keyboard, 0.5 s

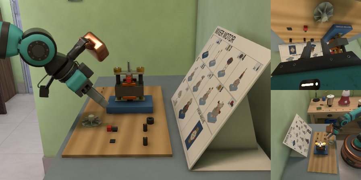R -104 287 709, 61 75 25, -38 -1 93, 32. Camera 379, -1 34 94, 100 3 0

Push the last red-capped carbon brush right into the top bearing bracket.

> a13 f28 s18 e19 j3
